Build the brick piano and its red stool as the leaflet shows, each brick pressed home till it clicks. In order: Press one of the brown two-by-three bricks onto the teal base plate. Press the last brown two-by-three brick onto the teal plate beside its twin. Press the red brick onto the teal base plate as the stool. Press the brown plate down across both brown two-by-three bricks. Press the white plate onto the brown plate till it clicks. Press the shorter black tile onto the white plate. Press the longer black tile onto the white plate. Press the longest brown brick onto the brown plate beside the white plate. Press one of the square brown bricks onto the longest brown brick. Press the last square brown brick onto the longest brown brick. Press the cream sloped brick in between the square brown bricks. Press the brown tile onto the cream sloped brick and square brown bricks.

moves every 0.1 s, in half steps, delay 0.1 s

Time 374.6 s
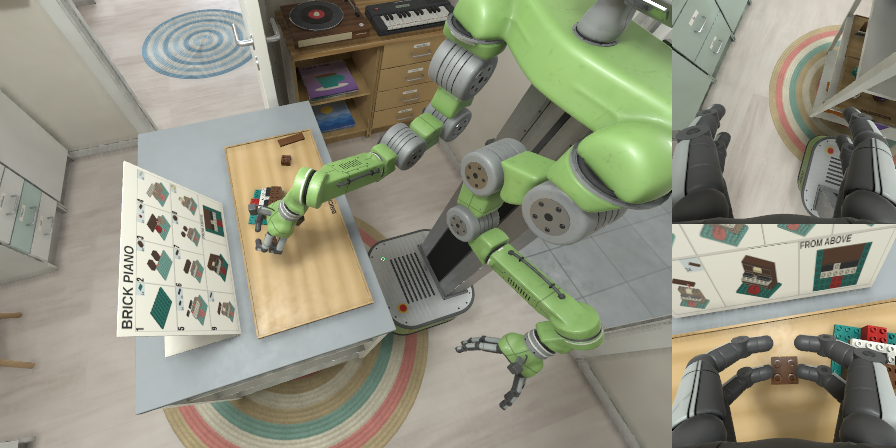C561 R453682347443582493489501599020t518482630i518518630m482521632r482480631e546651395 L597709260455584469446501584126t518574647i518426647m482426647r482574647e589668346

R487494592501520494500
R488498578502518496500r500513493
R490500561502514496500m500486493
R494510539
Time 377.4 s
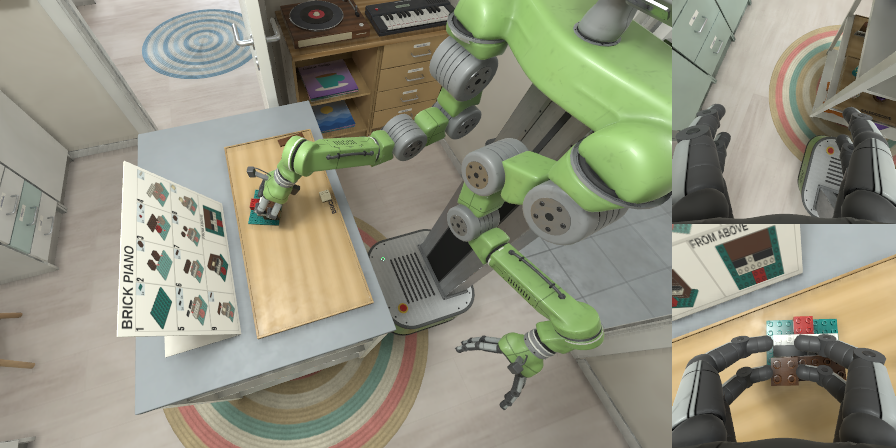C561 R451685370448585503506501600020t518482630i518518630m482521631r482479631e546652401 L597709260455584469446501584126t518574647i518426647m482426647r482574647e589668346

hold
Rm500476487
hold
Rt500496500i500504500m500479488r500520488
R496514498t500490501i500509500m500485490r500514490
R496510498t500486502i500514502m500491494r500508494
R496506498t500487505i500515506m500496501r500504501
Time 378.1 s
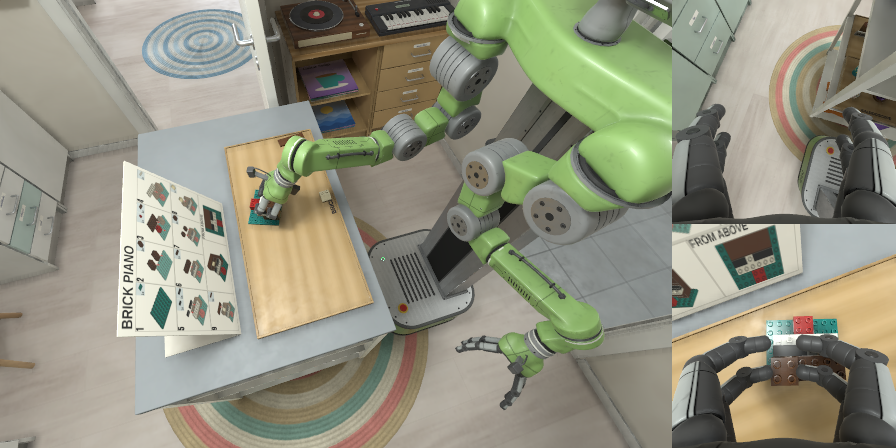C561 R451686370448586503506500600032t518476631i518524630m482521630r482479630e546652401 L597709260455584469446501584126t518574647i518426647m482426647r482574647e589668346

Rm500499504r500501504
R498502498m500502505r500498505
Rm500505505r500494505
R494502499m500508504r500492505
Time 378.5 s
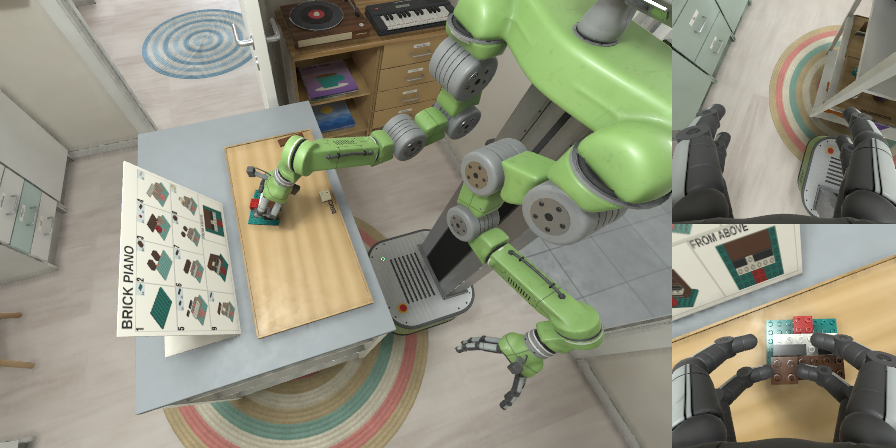C561 R451685370448586503506500600055t518465635i518536636m482522634r482478633e546652401 L597709260454584469446501584126t518574647i518426647m482426647r482574647e589668346

R494494499m500510503r500490503
R496482498m500510501r500490501
R498476498500498500500t500502498i500497496m500506496r500495496
R495482494500490500500t500505495i500495495m500501494r500500494
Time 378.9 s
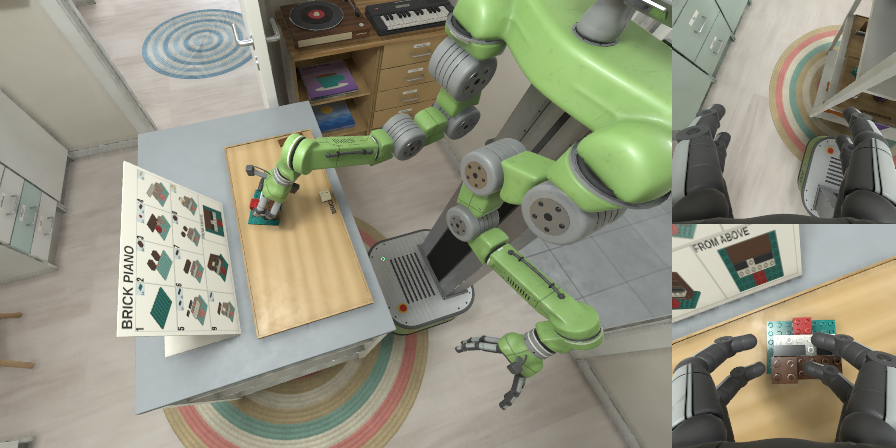C561 R451682370448585503506500600055t518465636i518536636m482532637r482467637e546650401 L597709260455584469446501584126t518574647i518426647m482426647r482574647e589668346

R493492491500480500500i500495495m500498494r500502494
R495498490500472502500t500501499i500499500m500501500r500499500
R495500492500466504500t500502500i500494499m500494500r500506500
R495500494500464502500t500498501i500499499m500498499r500502499
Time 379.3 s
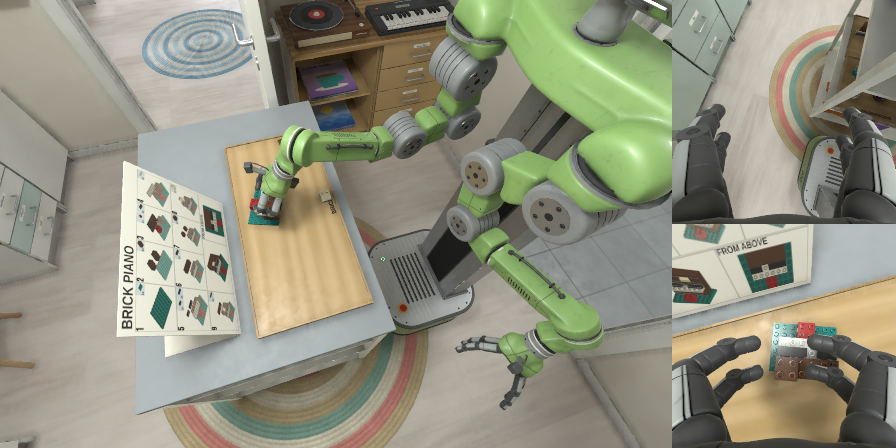C561 R451679368447585494489500599046t518469632i518531632m482532632r482468632e547651402 L597709260455584469446501584126t518574647i518426647m482426647r482574647e589668346

R497502492498464502500t500500501i500498499m500497499r500503499
R497502492498464502500t500500499i500501500m500501499r500499499
R497502492498464502500i500501500
R497502494498464502500
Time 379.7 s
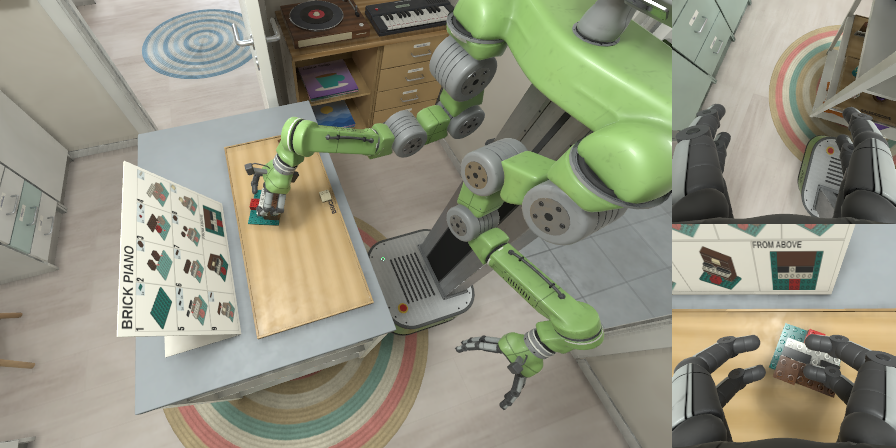C561 R451678367449584479462500593044t518469632i518529631m482529631r482471631e547652405 L597709260455584469446501584126t518574647i518426647m482426647r482574647e589668346

R497502494498464502500
R497502494498464502500
R497502494498462502500
R497502494498462500500
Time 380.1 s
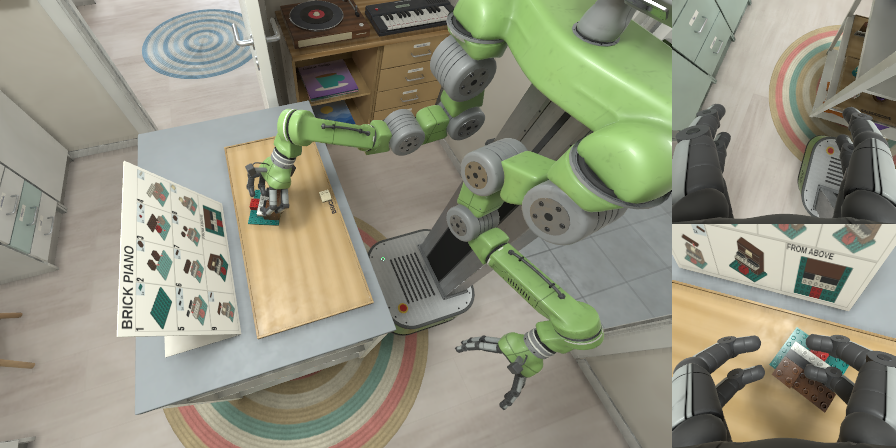C561 R451678365454582467441500581044t518470631i518530631m482530631r482470631e546652406 L597709260455584469446501584126t518574647i518426647m482426647r482574647e589668346

R497502494498464500500
R497502494496464502500
R500502496496464502500
R500500496498464500500
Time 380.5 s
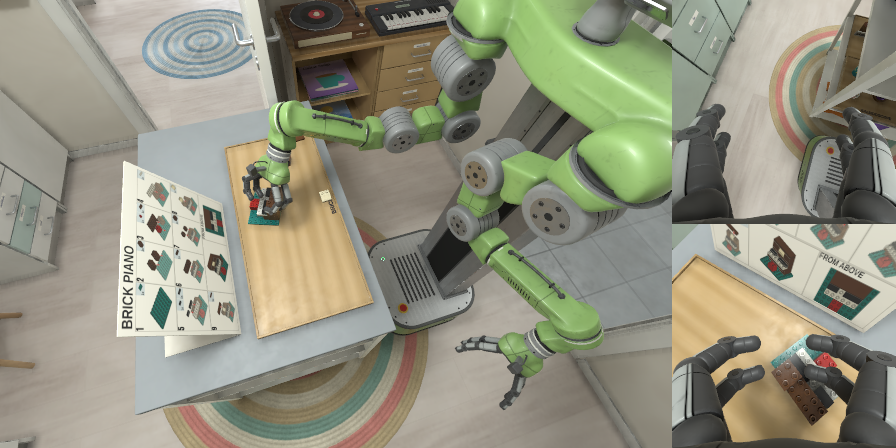C561 R452677364466581452419500558044t518470631i518530631m482530631r482470631e542651408 L597709260455584469446501584126t518574647i518426647m482426647r482574647e589668346

R498502496498464500500
R498502496496464500500
R498502496496464500500
R498502496498464500500
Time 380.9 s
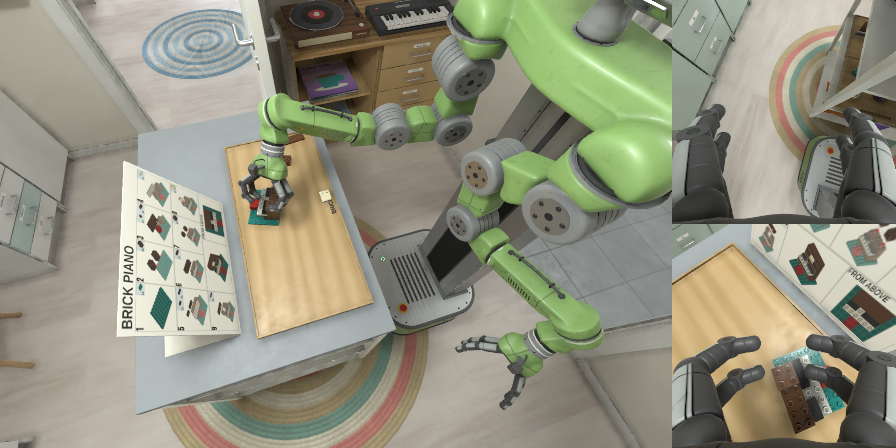C561 R453677363480579443406500533044t518470631i518530631m482530631r482470631e535648409 L597709260455584469446501584126t518574647i518426647m482426647r482574647e589668346

R500502496498464500500
R500502496498464498500
R498502498496466498500
R496502498496466500500
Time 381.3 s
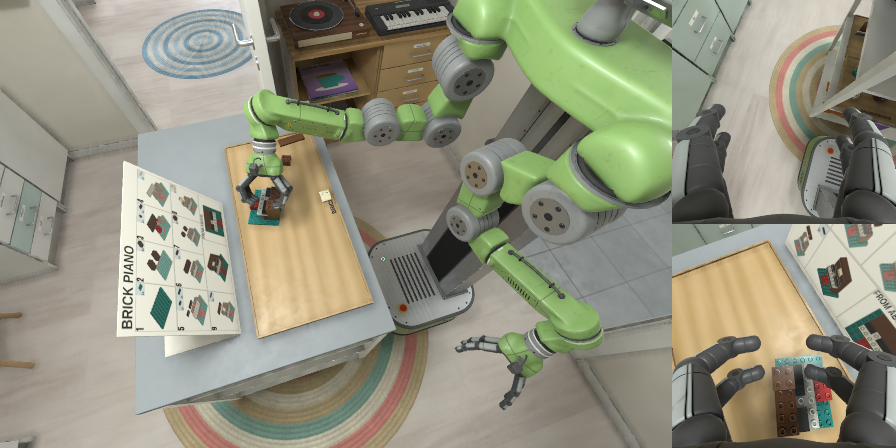C561 R454676362497578438400501506044t518470631i518530631m482530631r482470631e527644409 L597709260455584469446501584126t518574647i518426647m482426647r482574647e589668346

R498502498498466500500
R498502496498470498500
R496502496498476498500
R495498492500484500500
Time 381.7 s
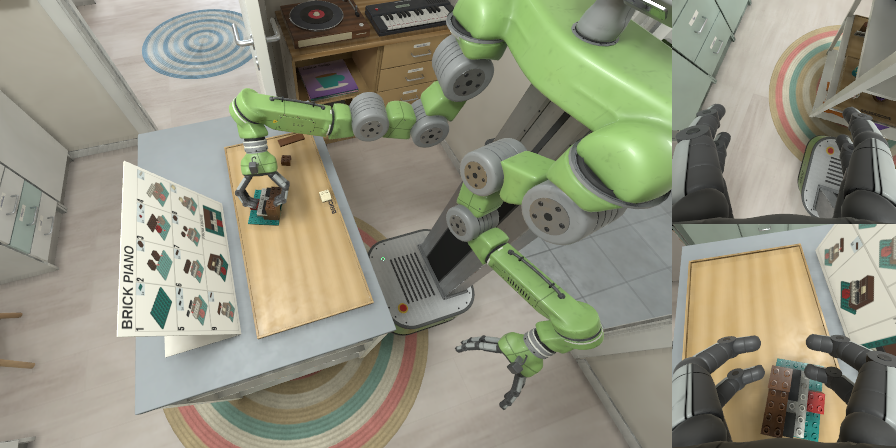C561 R455676362510577437401501485044t518470631i518530631m482530631r482470631e521641408 L597709260455584469446501584126t518574647i518426647m482426647r482574647e589668346

R493494489
R493496491500498500500
hold
hold
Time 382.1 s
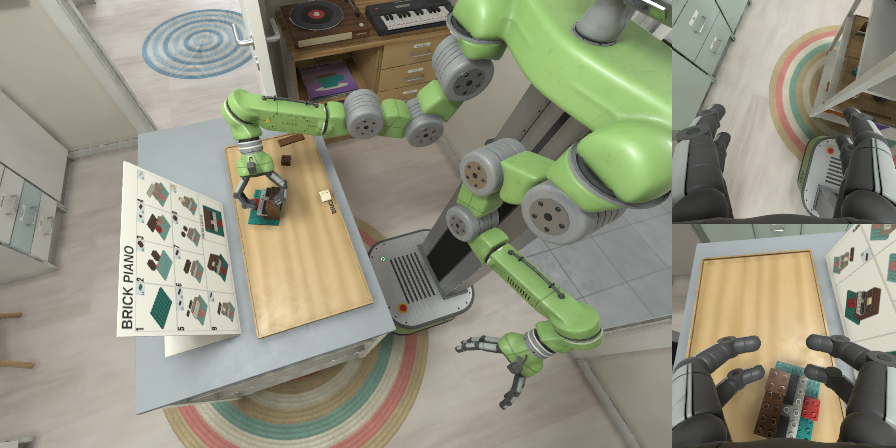C561 R455674361515577437403500477044t518470631i518530631m482530631r482470631e518638408 L597709260455584469446501584126t518574647i518426647m482426647r482574647e589668346

hold
B499498495
B497492482
B493483464
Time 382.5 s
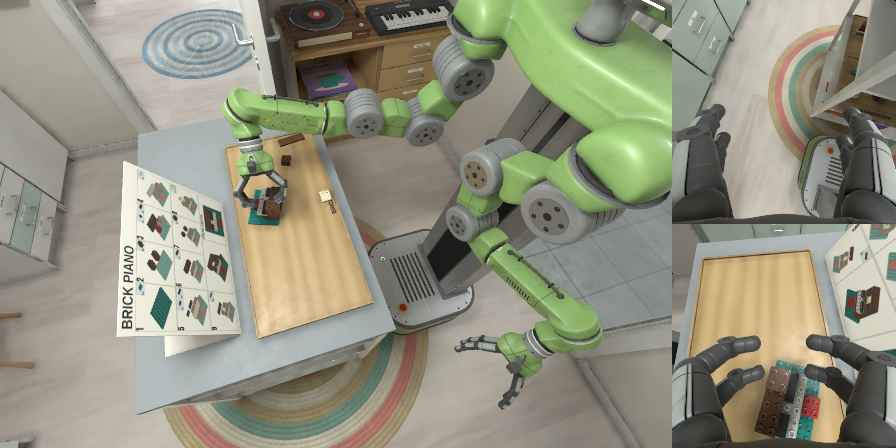C561 R455674365514577437402500479044t518470631i518530631m482530631r482470631e519638411 L595709261454584471448501585126t518574647i518426647m482426647r482574647e588668348

B490476449
B488472441
B488472441
B489476448
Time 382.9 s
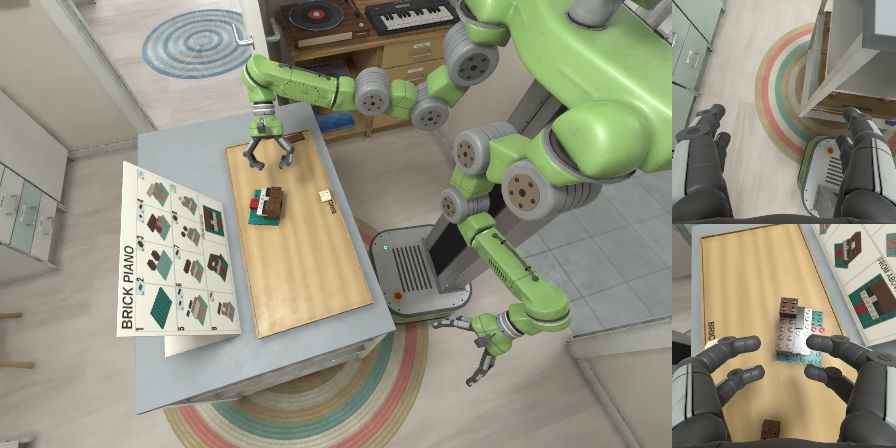C561 R458674404503576436400500496044t518470631i518530631m482530631r482470631e529638438 L578708278450584478463502593126t518574647i518426647m482426647r482574647e586667364

B492483462
R495504488 B496491480
hold
hold
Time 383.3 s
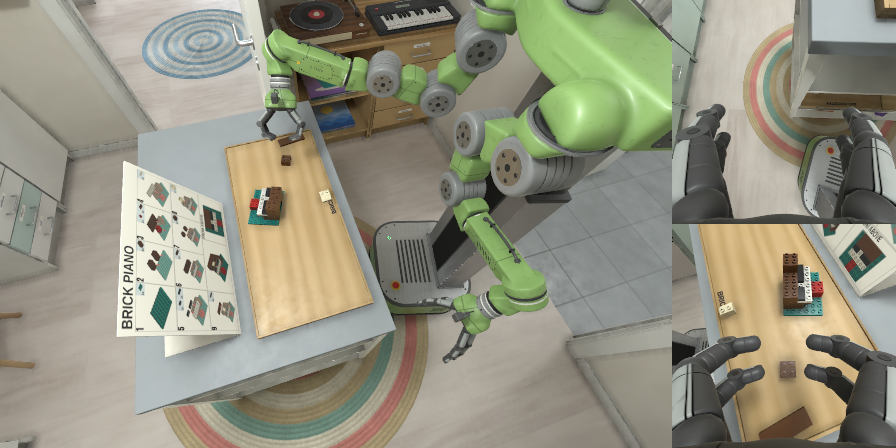C561 R462674420498576435400500504044t518470631i518530631m482530631r482470631e534638448 L572709285448584482469502595126t518574647i518426647m482426647r482574647e586668370

hold
hold
hold
hold
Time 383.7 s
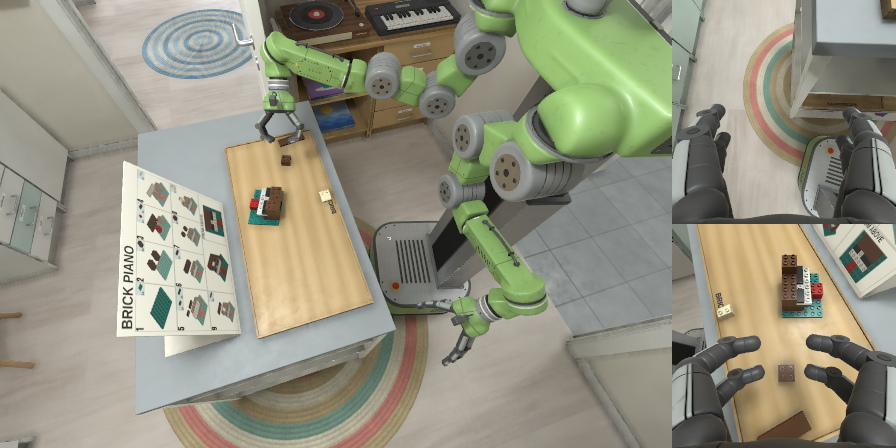C561 R461674419498577436400500503044t518470631i518530631m482530631r482470631e534638448 L572709285448584482469501595126t518574647i518426647m482426647r482574647e586668370

hold
hold
R494506499
R494518499
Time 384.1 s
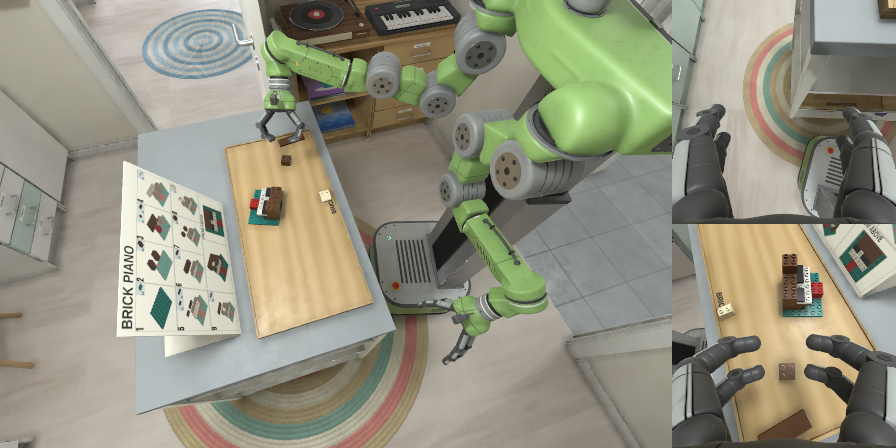C561 R461674419498577436400500503044t518470631i518530631m482530631r482470631e534638448 L572709285448584482469501595126t518574647i518426647m482426647r482574647e586668371

R492534501
R492550501
R492560501
R490558501
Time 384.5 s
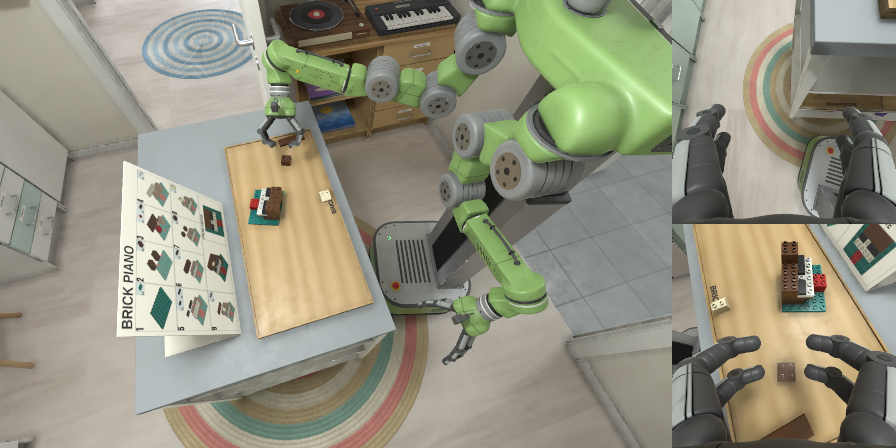C561 R461683420498577436400501503044t518470631i518530631m482530631r482470631e534643448 L572709285448584482469501595126t518574647i518426647m482426647r482574647e586668371

R490550501
R492538501
R494528501
hold
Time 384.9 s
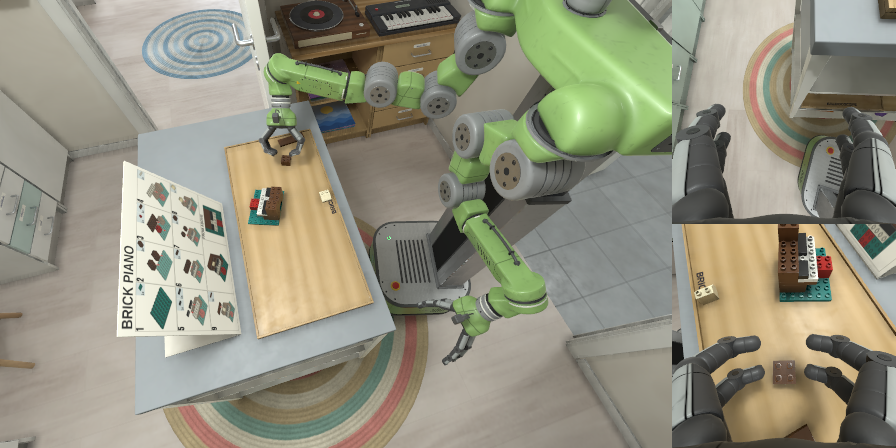C561 R460691420498577436400500503044t518470631i518530631m482530631r482470631e534647448 L572709285448584482469501595126t518574647i518426647m482426647r482574647e586668371

hold
hold
hold
R496516500
R496526502
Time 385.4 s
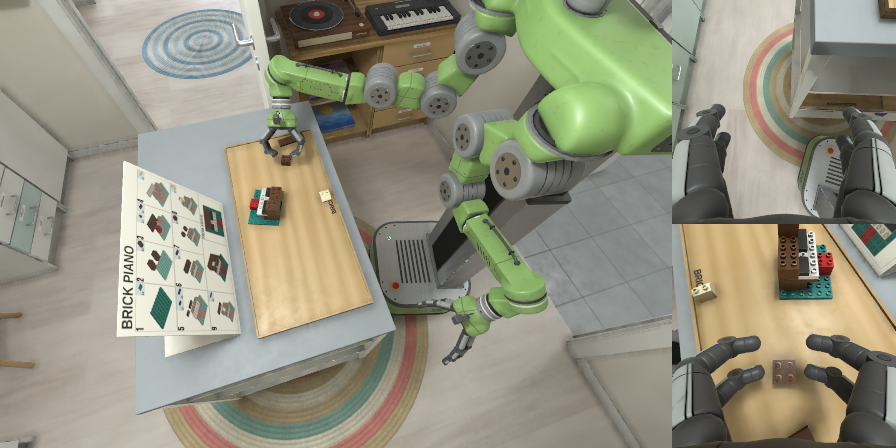C561 R460692420498577436400500503044t518470631i518530631m482530631r482470631e534647448 L572709285448584482469501595126t518574647i518426647m482426647r482574647e586668371

R496528502500498500500
R496524500t500504500i500497500m500497500r500503500
R494518501t500510500i500491500m500492500r500509500
R494514501t500505500i500497500m500497500r500503500
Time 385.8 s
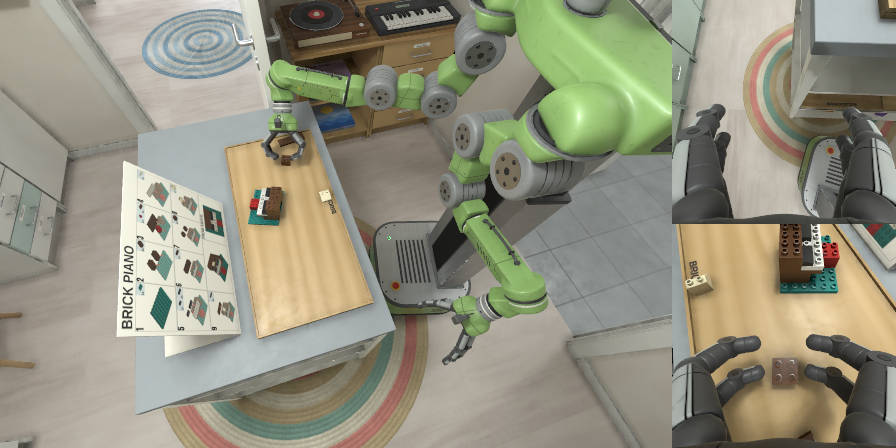C561 R460696420498577436400500503041t518472631i518529631m482529631r482472631e534649448 L572709285448584482469501595126t518574647i518426647m482426647r482574647e586668371

R494510501t500504498i500493497m500493497r500507497
Rt500498500i500498500m500498500r500502500
Rt500501500i500495500m500496500r500505500
Rt500502501m500496501r500504501
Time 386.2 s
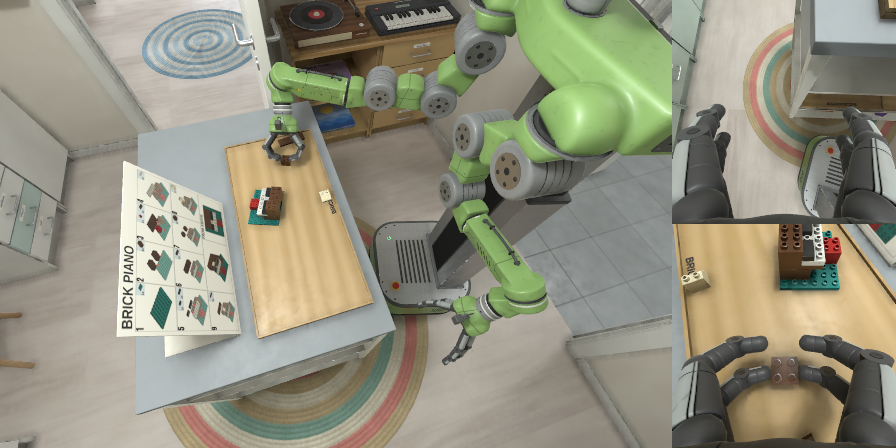C561 R460697420498577436400500503030t518476630i518522630m482523630r482478630e534649449 L572709285448584482469501595126t518574647i518426647m482426647r482574647e586668371

Rt500504500i500496500
Rt500504500m500500501r500500501
Rt500502498i500495498m500494497r500506497
R496504498t500507495i500487493m500485492r500515492
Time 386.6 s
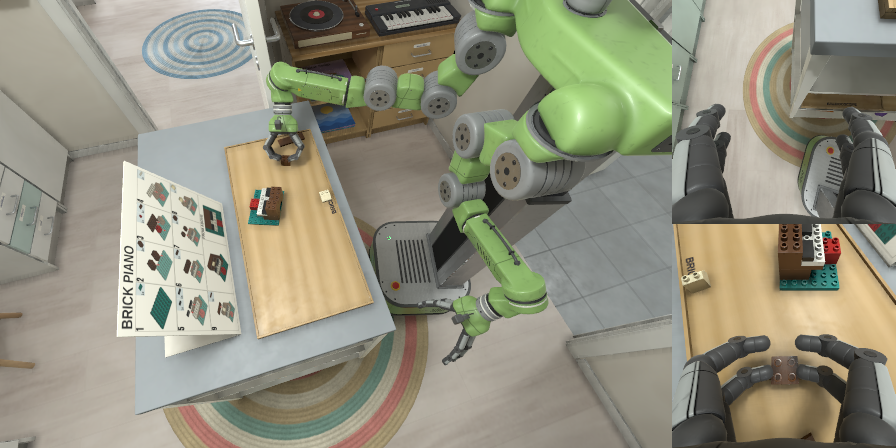C561 R460697420498577436400500503023t518480631i518519630m482521631r482480631e534649449 L572709285448584482469501595126t518574647i518426647m482426647r482574647e586668371

R496498498t500505497i500490495m500487494r500513493
R494492499m500486493r500514493
R494484501t500501500r500515493
R494478501t500496504i500510506m500497500r500503500
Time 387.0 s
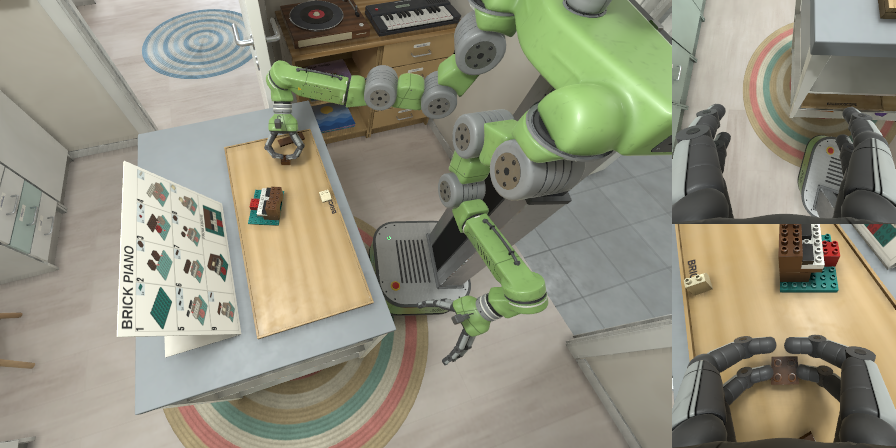C561 R460695420498577436400500503006t518486627i518508625m482521631r482480631e534648448 L572709285448584482469501595126t518574647i518426647m482426647r482574647e586668371

R494482501m500496500
R496488498500500500500
R494494499m500495499
Rr500504498
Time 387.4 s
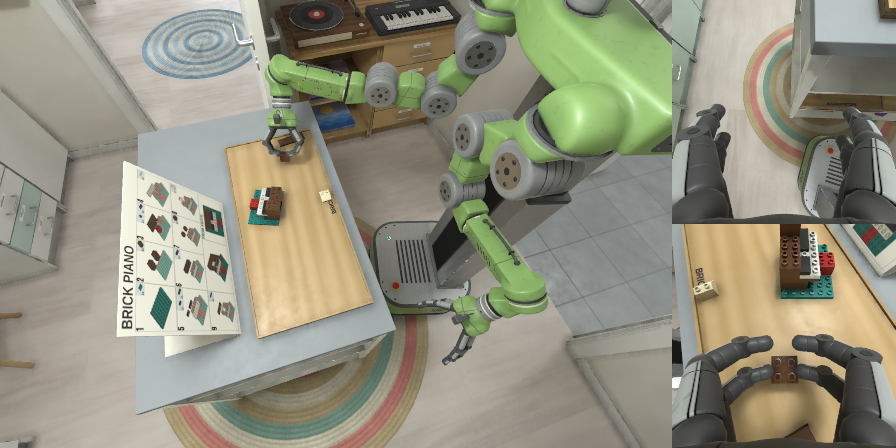C561 R460690420498577436400500503019t518482631i518517631m482520632r482480632e534646448 L572709285448584482469501595126t518574647i518426647m482426647r482574647e586668371

Rm500495498r500505498
Rm500494498
R494504499r500506497
R494498484502500500500m500493497
